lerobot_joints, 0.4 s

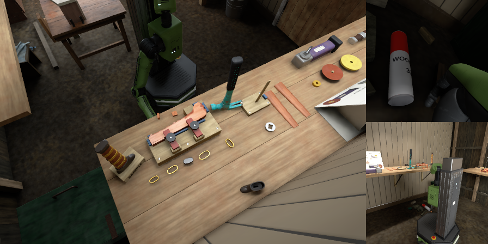R joints -3 30 75 -48 52, 424 -458 89, -2 -3 -100, 71 -70 0, 22, tips 15 21 124, 15 72 125, 6 44 74, -10 40 66. Torso joints 140. Base. Camera 943 -649 1623, -33 28 -90, 66 75 -1
{"j1.pos": -3.2, "j2.pos": 30.0, "j3.pos": 74.9, "j4.pos": -47.9, "j5.pos": 51.9, "grip.pos": 23, "thumb_x.pos": 15.2, "thumb_y.pos": 21.2, "thumb_z.pos": 124.0, "index_x.pos": 15.3, "index_y.pos": 72.5, "index_z.pos": 125.3, "middle_x.pos": 6.3, "middle_y.pos": 43.7, "middle_z.pos": 74.3, "ring_x.pos": -9.9, "ring_y.pos": 40.0, "ring_z.pos": 65.7, "t1.pos": 139.8, "forward.pos": 0.0, "left.pos": 0.0, "turn_left.pos": 0.0}

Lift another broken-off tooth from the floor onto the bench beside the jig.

{"j1.pos": -1.0, "j2.pos": 27.4, "j3.pos": 59.0, "j4.pos": -29.4, "j5.pos": 65.6, "grip.pos": 24, "thumb_x.pos": 15.3, "thumb_y.pos": 20.7, "thumb_z.pos": 124.0, "index_x.pos": 15.2, "index_y.pos": 72.7, "index_z.pos": 125.3, "middle_x.pos": 6.3, "middle_y.pos": 43.7, "middle_z.pos": 74.4, "ring_x.pos": -9.9, "ring_y.pos": 40.4, "ring_z.pos": 65.3, "t1.pos": 139.8, "forward.pos": 0.0, "left.pos": 0.0, "turn_left.pos": 0.0}
